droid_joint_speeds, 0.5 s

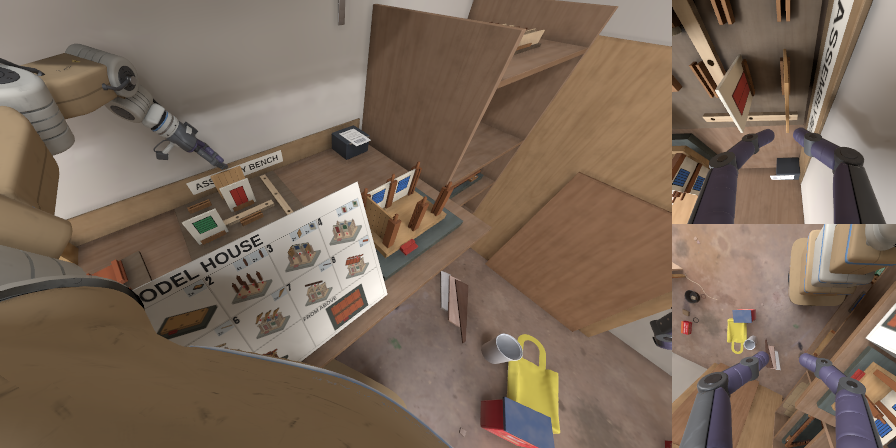R joints 145 45 -112 126 -84 41 76, 293 -293 288, -1 0 -100, 1 100 0, 34, tips 0 -25 146, 0 25 147. L joints 106 64 -119 44 -60 37 -40, 470 601 145, 44 -25 -86, 50 87 0, 21, tips 0 19 146, 0 -19 147. Torso joints 536. Base. Head 25 50. Camera 88 35 551, 58 27 -77, 42 -91 0

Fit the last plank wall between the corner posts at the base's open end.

[0.00, 0.00, 0.00, 0.00, 0.00, 0.00, 0.00, 0.73, 0.000, 0.000, 0.000, 0.000, 0.000, 0.000, -0.04, 0.00, 0.00, -0.03, 0.04, 0.02, 0.00, 0.83, 0.000, 0.000, 0.000, 0.000, 0.000, 0.000, 0.000, 0.000, 0.000, 0.000, 0.00, 0.00]
